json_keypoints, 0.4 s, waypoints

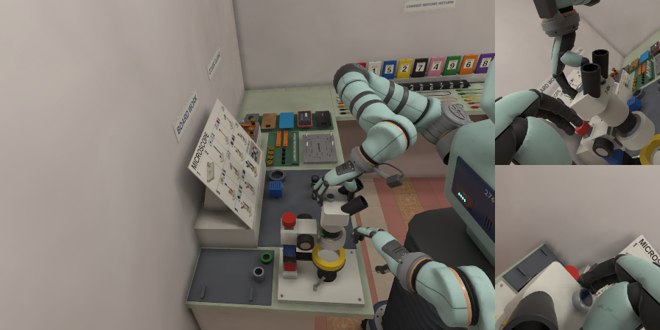R 451 -13 1132, 4 -2 -100, 99 -16 4, 52, tips 13 7 104, 18 71 105, 4 71 105. L 420 134 1124, 20 -43 -88, -36 81 -47, 54, tips 12 -6 105, 17 -73 105, 3 -73 105. Base. Camera 623 505 1681, 3 -79 -62, -99 5 -12
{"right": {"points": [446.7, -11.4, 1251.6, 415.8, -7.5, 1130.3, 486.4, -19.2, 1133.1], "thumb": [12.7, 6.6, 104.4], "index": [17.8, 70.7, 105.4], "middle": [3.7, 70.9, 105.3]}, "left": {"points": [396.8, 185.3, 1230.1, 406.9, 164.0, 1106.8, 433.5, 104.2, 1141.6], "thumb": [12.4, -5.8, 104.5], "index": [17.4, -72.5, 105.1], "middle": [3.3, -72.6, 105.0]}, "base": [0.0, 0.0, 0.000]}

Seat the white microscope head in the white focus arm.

{"right": {"points": [446.3, -11.6, 1228.6, 422.7, -8.9, 1107.6, 478.7, -18.2, 1109.8], "thumb": [15.6, 44.8, 93.7], "index": [17.1, 46.5, 100.5], "middle": [3.3, 55.6, 102.2]}, "left": {"points": [396.1, 185.7, 1230.3, 406.3, 164.4, 1107.0, 432.9, 104.5, 1141.8], "thumb": [12.6, -5.5, 104.5], "index": [17.3, -72.7, 105.1], "middle": [3.4, -72.4, 105.0]}, "base": [0.0, -0.1, 0.000]}
